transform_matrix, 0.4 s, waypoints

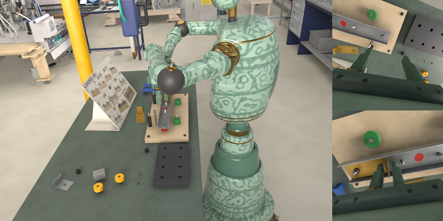R 395 24 945, -1 -1 -100, -27 96 0, 20. L 331 279 1084, 0 -1 -100, -33 94 0, 72. Base. Camera -122 1354 1693, 32 -80 -50, -94 -32 -8
right matrix: -0.962 -0.272 -0.009 0.395 -0.271 0.962 -0.008 0.024 0.011 -0.005 -1.000 0.945; gripper: 0.020
left matrix: -0.942 -0.335 -0.001 0.331 -0.335 0.942 -0.006 0.279 0.003 -0.005 -1.000 1.084; gripper: 0.072
base: 0.000 0.000 0.000

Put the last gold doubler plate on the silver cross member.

right matrix: -0.961 -0.276 -0.005 0.390 -0.276 0.961 -0.001 -0.009 0.006 0.000 -1.000 1.003
left matrix: -0.939 -0.343 -0.002 0.382 -0.343 0.939 -0.003 0.231 0.003 -0.002 -1.000 1.053; gripper: 0.020
